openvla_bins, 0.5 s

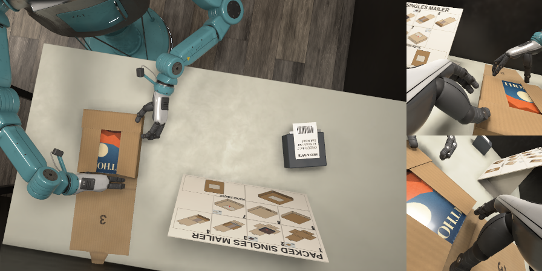R -322 143 1108, 0 7 100, 99 15 -1, 96, tips 15 -12 123, 21 106 124, 4 106 126. L -200 -27 1110, -68 50 53, -42 -86 28, 44, tips 16 -18 124, 21 -77 125, 4 -77 125. Base. Camera 1160, 0 -8 -100

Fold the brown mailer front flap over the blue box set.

129 119 131 128 128 128 254 128 128 128 128 128 128 128 128 128 128 128 128 128 128 128 127 127 129 128 128 128 128 128 128 128 128 128 128
